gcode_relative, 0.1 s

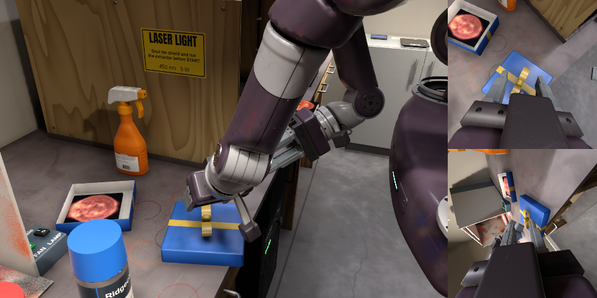R 364 -124 127, 73 48 -50, -41 -28 -87, 30. L 443 0 93, 45 -49 -75, -74 -67 -1, 60. Camera 216 514 501, 31 -82 -47, -93 -36 1

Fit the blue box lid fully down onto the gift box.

G4 P0
